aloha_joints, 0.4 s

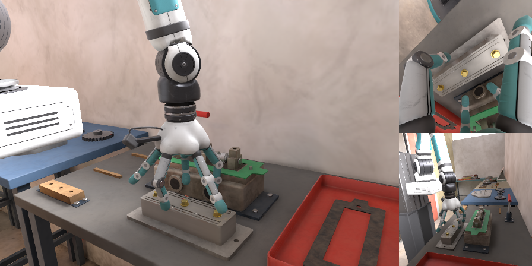R joints 35 25 142 0 14 -34, 319 -184 77, 0 0 -100, 100 -2 0, 100, tips 0 -58 147, 111 -36 131, 34 46 147, -35 47 147, -109 -35 133. Torso joints 761. Camera -114 -528 350, 79 55 -27, 56 -83 -4
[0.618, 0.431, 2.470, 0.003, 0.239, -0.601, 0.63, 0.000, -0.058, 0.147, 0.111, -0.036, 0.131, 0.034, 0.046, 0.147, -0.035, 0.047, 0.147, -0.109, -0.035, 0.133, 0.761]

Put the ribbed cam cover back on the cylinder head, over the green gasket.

[0.617, 0.534, 2.446, 0.001, 0.160, -0.592, 0.52, 0.000, -0.051, 0.147, 0.113, -0.037, 0.129, 0.028, 0.038, 0.147, -0.028, 0.038, 0.147, -0.113, -0.037, 0.128, 0.761]
